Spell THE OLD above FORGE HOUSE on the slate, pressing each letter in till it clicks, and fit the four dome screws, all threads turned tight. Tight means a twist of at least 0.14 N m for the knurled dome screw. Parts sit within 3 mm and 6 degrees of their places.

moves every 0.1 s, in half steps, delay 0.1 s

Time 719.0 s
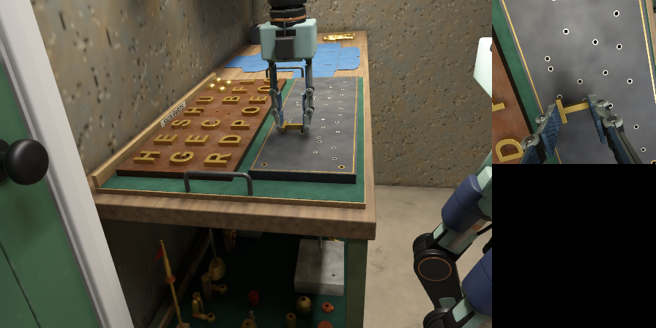C527 R516574439500600500596500473041e573438449

R501512498
R500508500
hold
hold
R498504499500500500511
hold
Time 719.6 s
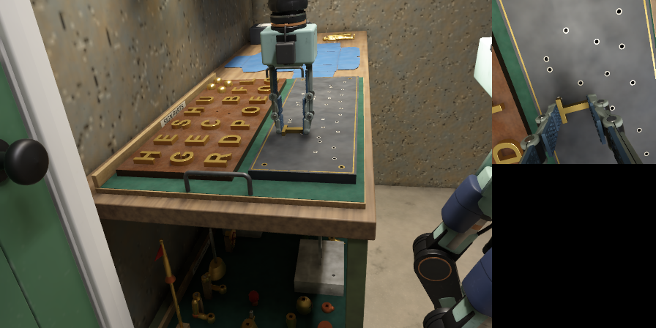C527 R516576439500600501596500473041e571439449

hold
hold
hold
hold
R502490501
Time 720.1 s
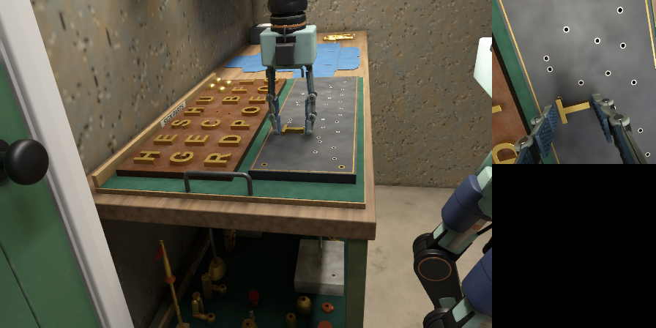C527 R516576439500600501596500473052e571439449

R502474501500498500500
R502472501500498500478
R500486500
hold
hold
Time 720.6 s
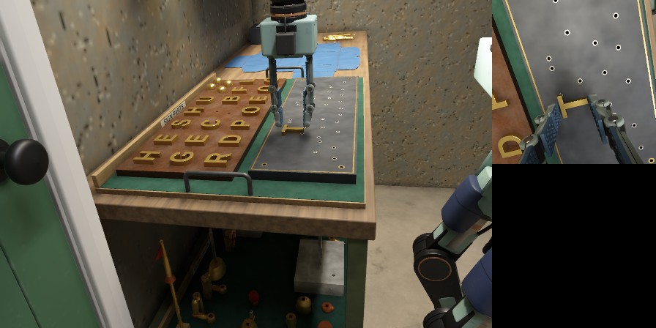C527 R516572439500600501597501474037e574437449

R500500500
hold
R500506500
R500518500
R500526500
R500528500
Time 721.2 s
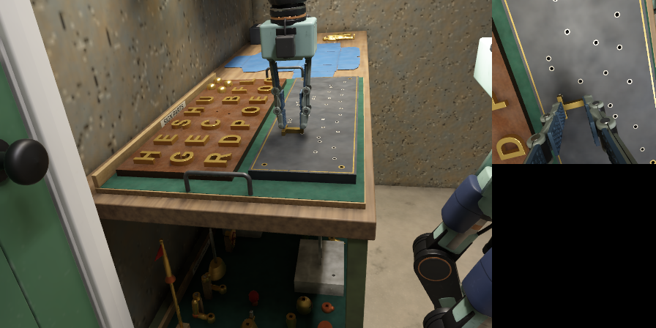C527 R516573439500600501597500474030e573438449

hold
R498522499
R498518499
hold
hold
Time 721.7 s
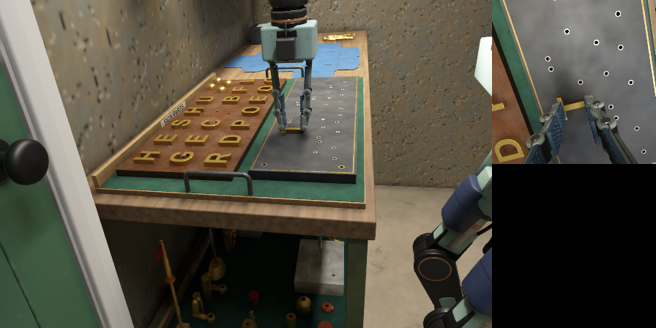C527 R516574439499600501597501474031e572438449

R496502499
R488488498500500500505
R464478494
R441476487500502500509
R421488484
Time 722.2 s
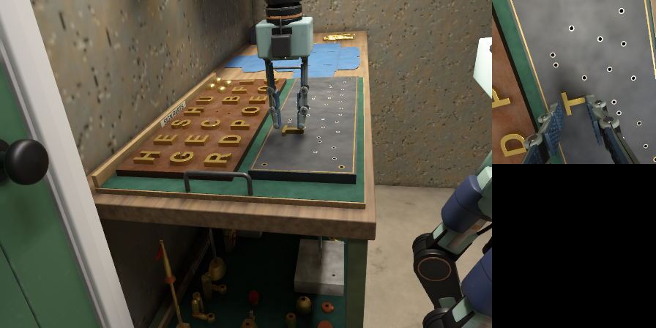C527 R513572438499600501597501474036e572438449

R409498482500500500505
R402502482
R400502481499500502505
R401502479
R401502479501500503504
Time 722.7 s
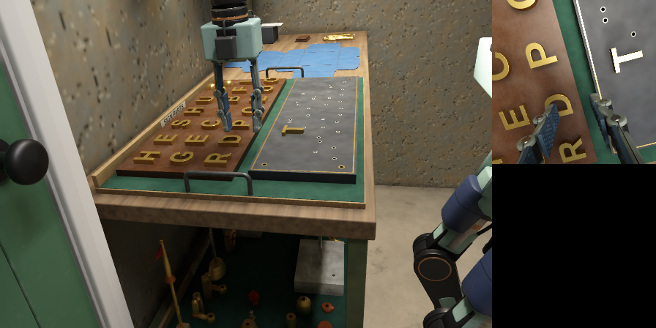C527 R488570433500600500596500474051e558449448

R400500481
R400502481
R400502483
R400502481
R414502484
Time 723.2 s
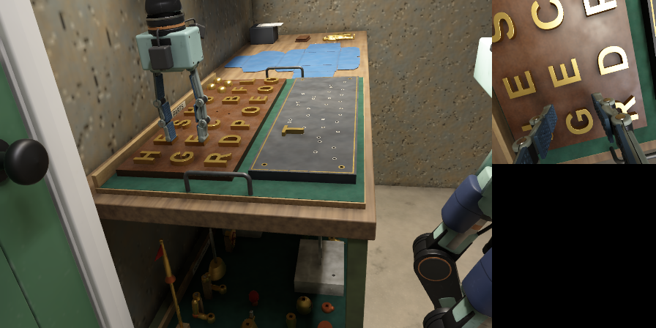C527 R461570428500600500596500474055e542469441

R428502487
R448504492
R467508497
R483506500
hold
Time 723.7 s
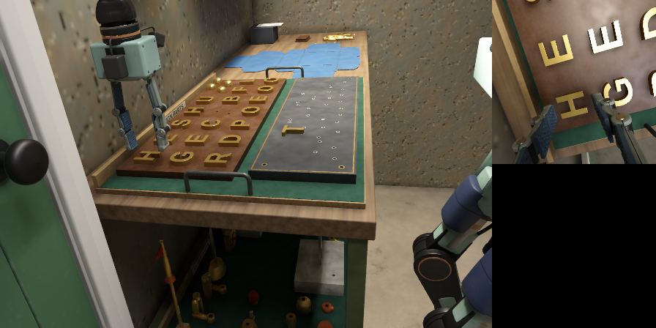C527 R445572425500600501597500474055e532491430

hold
R497498501500502500500
hold
hold
R501514498
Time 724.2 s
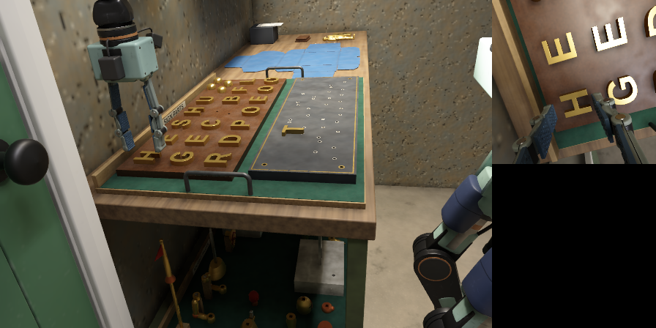C527 R444572425500600501596501473055e531493429

R501526496
R501528496
R500518500
hold
hold
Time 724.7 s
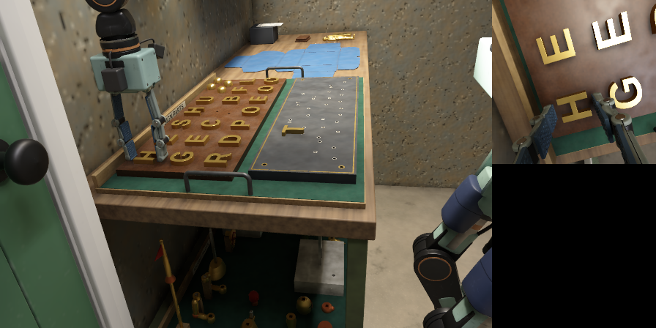C527 R444576424500600501596500473055e531494430

R500500500500500500496
R500500500
R500500500500500500473
hold
hold
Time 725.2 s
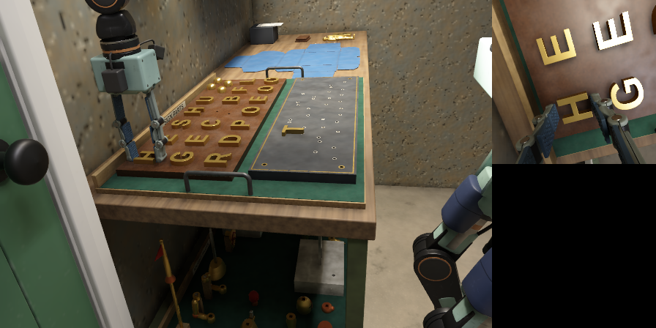C527 R444577424500600501596500473045e531494430

hold
R498498499
R498490499
R500480500
R509466503
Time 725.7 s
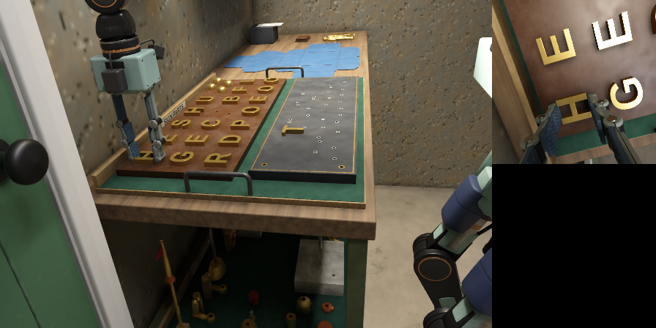C527 R444576424500600501596500473041e531495429

R524458509
R549468518
R568484522e545404559
R584494528
R594498529
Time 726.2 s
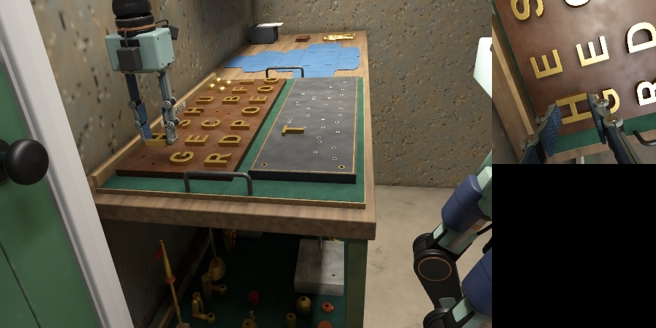C527 R453569428499600501596501473041e538475438

R598500529499498497500
R600500529
R599500531
R597500531
R597500531
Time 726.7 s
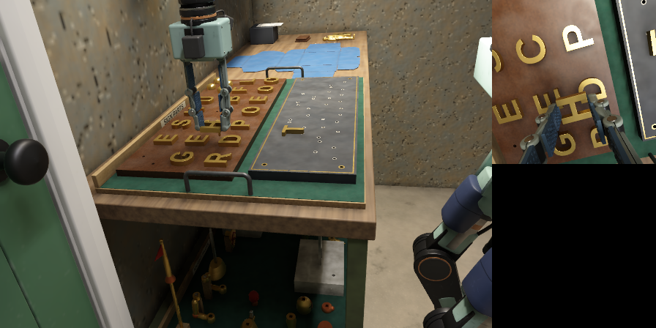C527 R479569436498600501596502473041e554454449

R595500532
R595500532
R595500532
R587500529
R576502525
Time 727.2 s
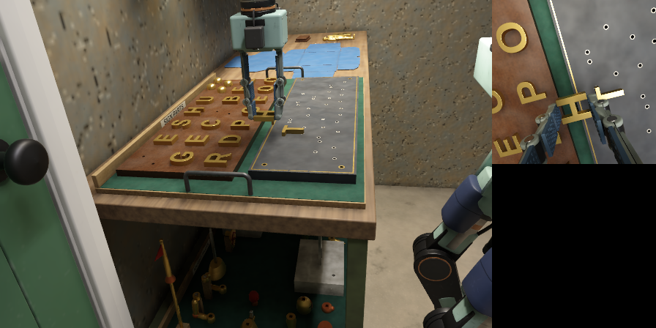C527 R505569445499600501596501474041e571440452

R555504518
R536508511
R519508507
R507506505
hold
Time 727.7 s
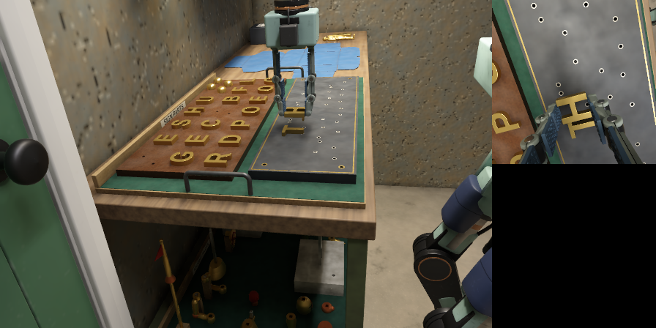C527 R519570449499600500596501474041e578436453

hold
R500500500
R500508500
R500518500
R500520500
